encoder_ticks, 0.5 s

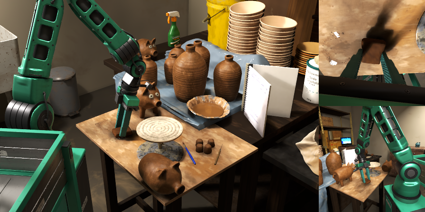R joints 18 22 -43 134 -21 43 12, 477 -308 25, -13 23 -96, -87 -50 0, 48. Camera -724 -623 830, 86 11 -49, 12 -99 -2
2253,2300,1560,3578,1808,2534,2182,48

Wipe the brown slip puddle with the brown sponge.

2266,2320,1536,3581,1800,2523,2147,47
